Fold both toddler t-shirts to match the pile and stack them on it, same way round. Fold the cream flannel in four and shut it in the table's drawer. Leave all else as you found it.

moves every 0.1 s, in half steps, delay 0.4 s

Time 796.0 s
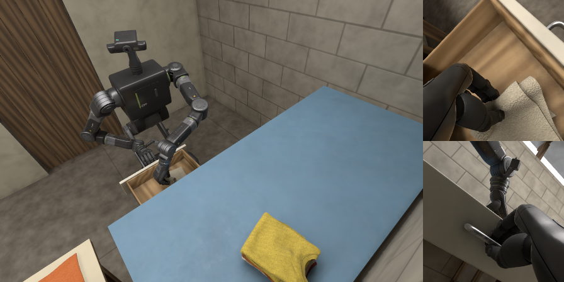C543 R395751473554547430530412464000t515542623i520551624m504548624r487551622l471556609e288723522 L417744440520597514578476558007t514469625i522447626m504447627r487453622l472451609e468685511

L492454496492498512500e518470503
L490454494492498512500
L490452492490498512500
L486448490488498514500
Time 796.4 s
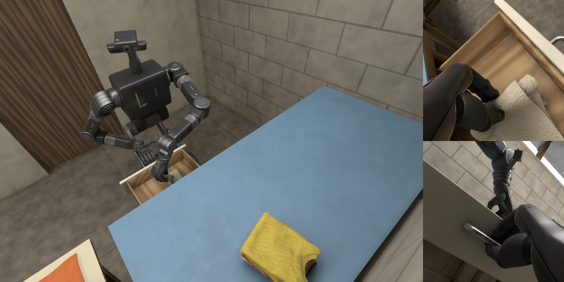C543 R395751473554547430530412464000t515542623i520551624m504548624r487551622l471556609e288723522 L415735439512599509579485559007t514469625i522447626m504447627r487453622l472451609e471682512

L484446489488498514500
L480444487488498514500
L478444485488498514500
L475444483486496514500
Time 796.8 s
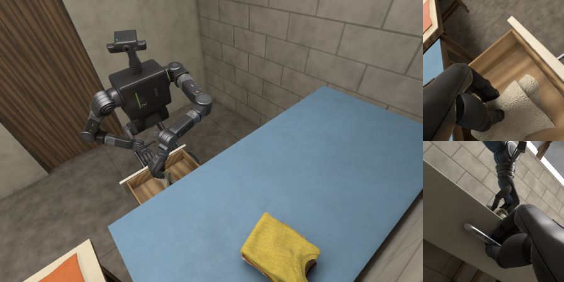C543 R395751473554547430530412464000t515542623i520551624m504548624r487551622l471556609e288723522 L412727437504600504579494561007t514468625i522447626m504446627r487453622l472451609e473679513

L473448481487496516500e498484494
Rl501498500 L471452479487498516500e498474492
L469460477489498516500e496472490
L469468477488496514500e494478492
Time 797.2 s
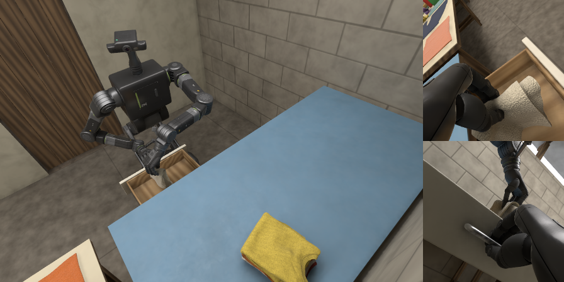C543 R395751473554547430530412464000t515542623i520551624m504548624r487551622l471556609e288723522 L407716434495600496578507562007t514468625i522446626m504446628r487453622l472451609e473678513

Rl501497499 L467476477488496514500e492482492
L467482477486498514500i498513495e488484490
Ri500489495 L465488473486498514500e484494491
Rl500497499 L463490471486498514500e478508489
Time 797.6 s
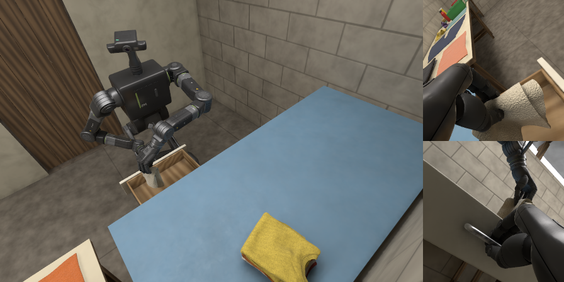C543 R395751473554547430530412464000t515543623i520551624m504548624r487551622l472557610e288723522 L401708429484598488575520563007t514468625i522446626m504446628r487453622l472451609e473673511

L459492471486496514500
L459492471488496514500
Rt503524488 L461494471488498514500e470506485
L463496471488498512500e470502485
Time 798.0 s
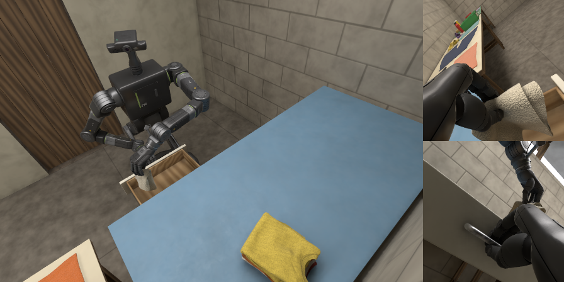C543 R395751473554547430530412464000t515543623i521551624m504548624r487551622l472557609e288723522 L393706423475595479572532562006t514467625i520446626m504446628r487452622l472451609e469671509

L467496473488498510500
L467498477490498510500
Rt503524489 L471500479492498508500
L473506481494498506500
